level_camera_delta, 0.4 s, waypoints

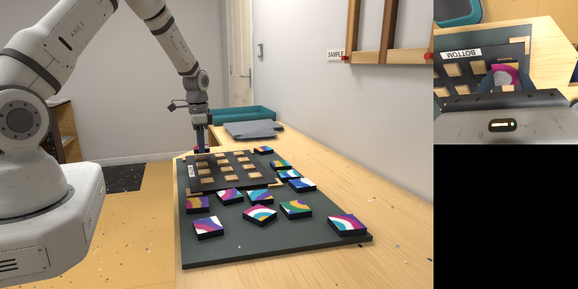R -71 287 957, 0 100 0, -14 0 99, 53. Base. Camera 1156, -2 28 96, 100 6 0

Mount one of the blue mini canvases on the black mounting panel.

R495504501500499500493 B500500500
